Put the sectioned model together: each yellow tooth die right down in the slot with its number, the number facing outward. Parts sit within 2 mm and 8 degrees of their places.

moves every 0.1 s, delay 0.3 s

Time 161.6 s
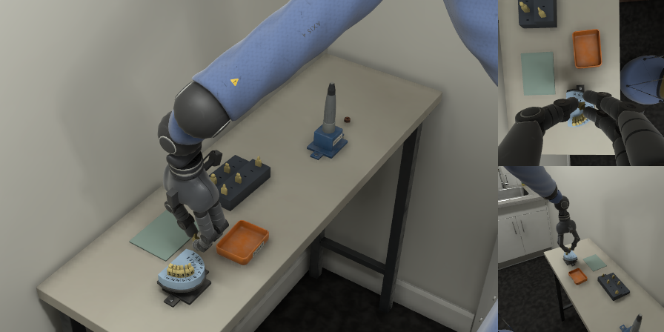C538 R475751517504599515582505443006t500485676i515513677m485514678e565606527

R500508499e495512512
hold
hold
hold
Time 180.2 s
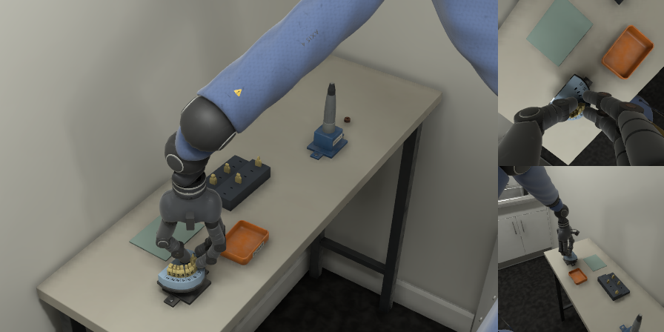C538 R473760516499600509600501504007t500483676i515512677m485514677e564613537

R502499497503498506500
R502498498503498505500m500497499
R501498498502499503500
hold
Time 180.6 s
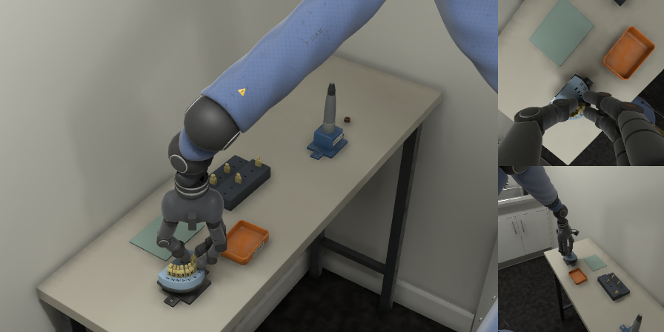C538 R473760516494599511600505506007t500484676i515512677m485515678e566612538

hold
hold
R499500500499500496500
R499500500498501493500
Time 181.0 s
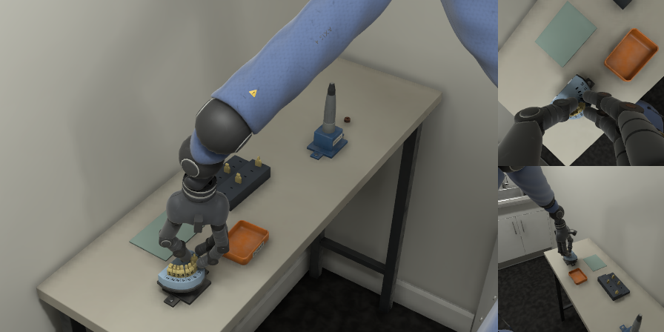C538 R474759515490599513599509507007t500484676i515512677m485515678e567611538

R498500499499501495500
R499500498500500498500
R500500499
R501500499
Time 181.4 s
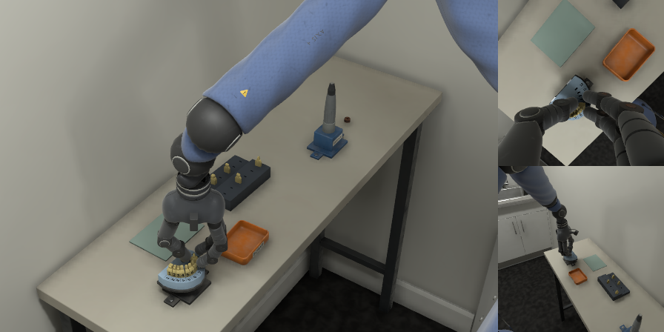C538 R473760516497599511600502506007t500484676i515512677m485515678e565613536

hold
R500501499
hold
R500501498
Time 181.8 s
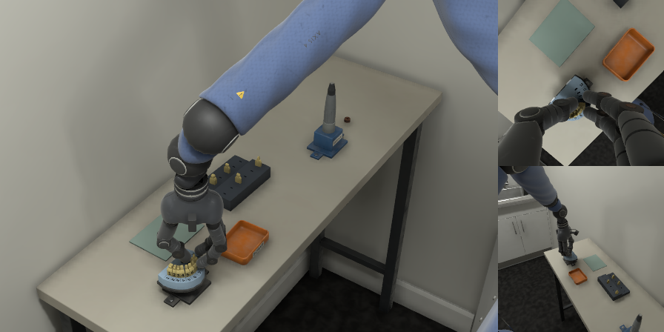C538 R474760516497599512600502506007t500484676i515512677m485515678e564613536

R500501498
hold
hold
R500500499
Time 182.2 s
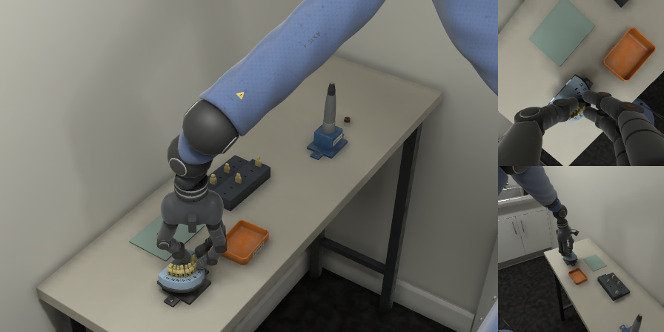C538 R473760516497599511600502506007t500484676i515512677m485515677e564613536

R500499499
hold
hold
R499500499
hold
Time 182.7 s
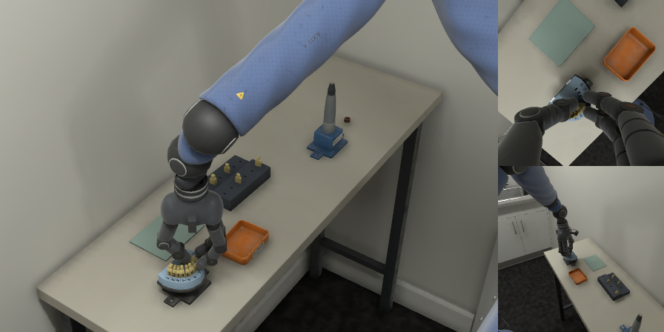C538 R473760516497599511600502506007t500484676i515512677m485515678e564613536

R500501498
hold
hold
hold
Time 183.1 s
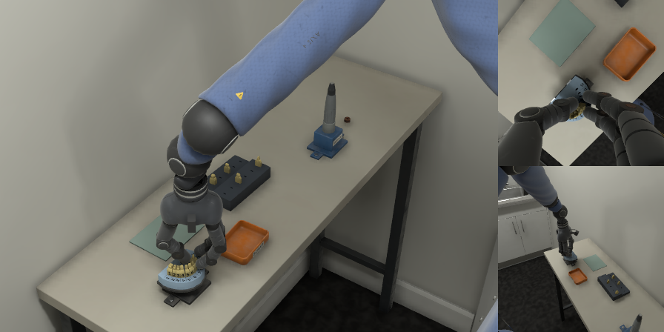C538 R473760516497599511600502506007t500484676i515512677m485515677e564613536

R500501499
hold
R500501499t500501500m500499500
Rt500499500i500501500m500501500
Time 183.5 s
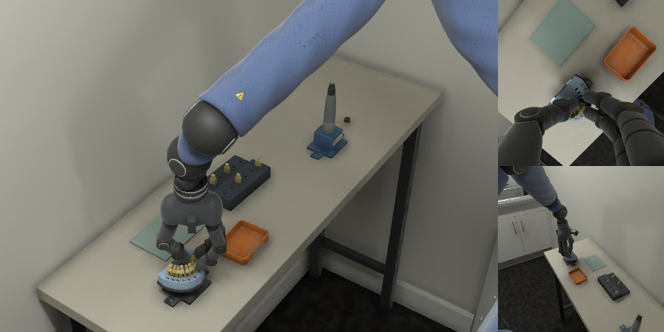C538 R473761516497599511600502506007t500484676i515512677m485515677e564613536

Rt500498500i500502500m500502500
hold
hold
Ri500501500
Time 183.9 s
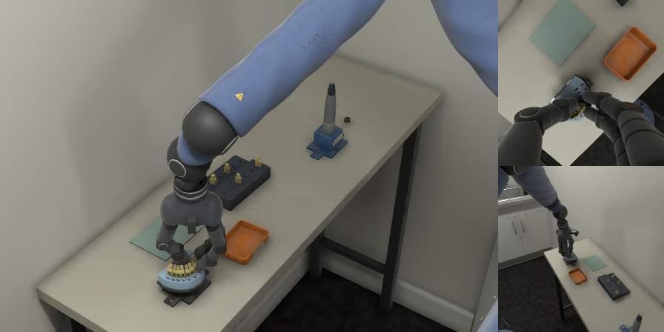C538 R473761516497599511600502506009t500483676i515513677m485516678e563614537

R500498499
R500497499
R500493499500500501500
R501490498499501502500e507496502
R502487499497503505500
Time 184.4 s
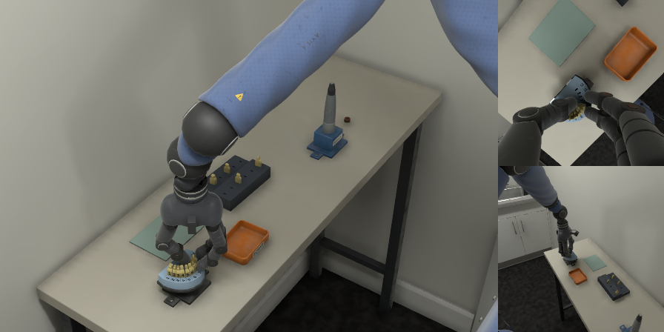C538 R473761516497599512600502506011t500482676i515514677m485517678e564613536

R503486500495504508500t500499500i500501500
R505488501493505511500i500502501m500501500
R507493501492506512500i500503501
R505496500494504508500
